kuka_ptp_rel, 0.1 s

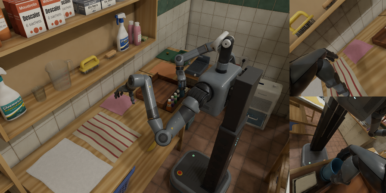R joints 69 77 -89 106 -53 71 73, 385 -165 923, 1 -1 -100, -72 70 -1, 50, tips 16 13 124, 27 80 125, 6 80 124, -14 43 57. L joints 7 50 19 133 53 -101 23, 479 378 1084, 0 0 -100, -100 0 0, 96, tips 17 13 122, 29 -106 123, 6 -107 125, -18 -107 121. Torso joints 662. Base. Camera -316 1133 1969, 51 -60 -62, -77 -64 0

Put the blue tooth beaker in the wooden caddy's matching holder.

R: PTP_REL {A1 -0.43, A2 -0.39, A3 -0.20, A4 -0.33, A5 -0.29, A6 -0.43, A7 -0.26}
R: GRIP(35.5)
